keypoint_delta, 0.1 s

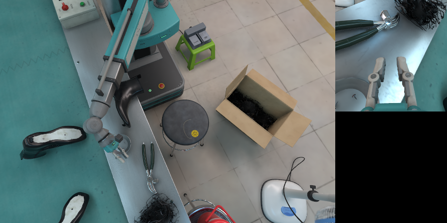R -193 920 87, 60 50 -63, -41 -49 -77, 17. Camera 1745, 0 95 31, 100 0 0

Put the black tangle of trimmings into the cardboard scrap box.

R522495466514509513486452462
